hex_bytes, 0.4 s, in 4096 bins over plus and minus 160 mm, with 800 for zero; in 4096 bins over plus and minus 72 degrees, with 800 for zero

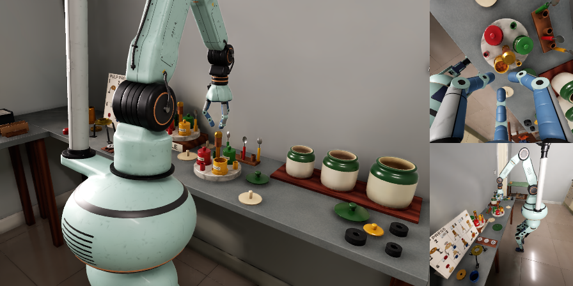R 21 346 1105, -1 100 0, 99 1 -10, 28, tips 0 -22 146, 19 11 146, -19 11 146. Base. Camera 1322, 1 36 93, 100 -2 0

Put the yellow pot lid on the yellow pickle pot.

43EC5690A8067F684ACC4800800800800800800800800800800800800
